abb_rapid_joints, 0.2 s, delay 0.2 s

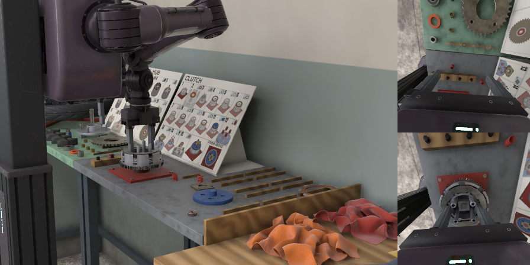R joints 95 -11 -111 102 -68 0 111, 286 104 85, 0 0 -100, 100 1 0, 59. L joints 116 86 -127 131 -81 -6 44, 322 336 134, 0 0 -100, 100 1 0, 110. Torso joints 760. Base. Camera -521 -1466 508, 53 82 -21, 84 -54 0
T_ROB_R: MoveAbsJ [94.5,-10.6,-110.6,101.8,-68.1,0.0,111.2], vmax, fine, tool0;
T_ROB_R: g_MoveTo 59.1;
T_ROB_L: MoveAbsJ [116.1,85.9,-126.6,130.9,-80.5,-5.8,44.3], vmax, fine, tool0;
T_ROB_L: g_MoveTo 110.0;
Set_torso [760.0];
Set_base [0.0,0.0,0.0];

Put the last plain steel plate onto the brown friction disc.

T_ROB_R: MoveAbsJ [94.6,-10.6,-110.6,101.7,-68.0,0.2,110.7], vmax, fine, tool0;
T_ROB_R: g_MoveTo 49.1;
Set_base [-0.2,0.2,0.0];
